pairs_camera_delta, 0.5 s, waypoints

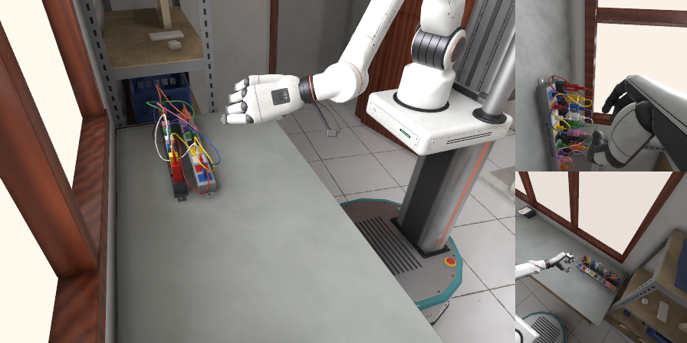R -52 -143 920, -59 5 81, -78 23 -59, 27, tips 23 33 155, 23 100 157, 9 62 105, -14 57 94, -30 55 84. Base. Camera 651, 0 -80 -61

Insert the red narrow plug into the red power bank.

position x=+0 y=-64 z=+96 rotation rx=+1.0 ry=-4.3 rz=-3.8 grip=-1 thumb thumb_x=+0 thumb_y=+0 thumb_z=+0 index index_x=+0 index_y=+0 index_z=+0 middle middle_x=+0 middle_y=+0 middle_z=+0 ring ring_x=+0 ring_y=+0 ring_z=-1 little little_x=+0 little_y=-1 little_z=+0 | base forward=+0 left=+0 turn_left=+0.0
